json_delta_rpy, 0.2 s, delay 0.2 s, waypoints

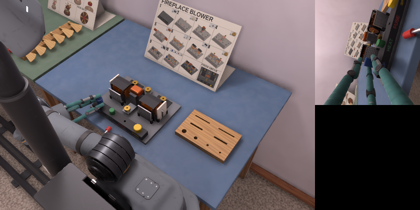R 283 503 72, 96 -25 -9, -27 -83 -49, 33. Base. Camera -145 -198 940, 49 43 -76, 63 -78 -3

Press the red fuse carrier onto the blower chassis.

{"arm": {"position": {"x": 0.5, "y": -0.5, "z": 0.6}, "rotation": {"roll": -0.2, "pitch": 0.0, "yaw": 0.0}, "grip": 0.34}, "base": {"forward": 0.0, "left": 0.6, "turn_left": 0.0}}
